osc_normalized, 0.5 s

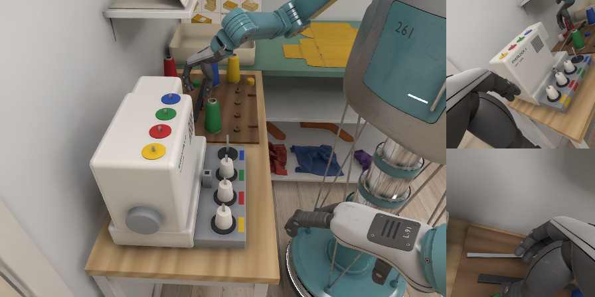R 455 -385 150, 14 9 -99, 55 -84 0, 44, tips 15 17 124, 21 76 125, 4 76 125. L 497 237 254, -4 -27 -96, -52 83 -21, 96, tips 15 12 123, 21 -106 124, 4 -106 125. Base. Camera 722 368 624, -31 -68 -66, -91 42 0

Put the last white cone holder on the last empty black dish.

[0.026, -0.635, -0.302, 0.001, 0.001, -0.518, 0.09, 0.000, 0.000, 0.000, 0.000, 0.000, 0.000, 0.000, 0.000, 0.000, 0.000, 0.000, 0.000, 0.000, 0.000, 0.000, -1.00, 0.000, 0.000, 0.000, 0.000, 0.000, 0.000, 0.000, 0.000, 0.000, 0.000, 0.000, 0.000]
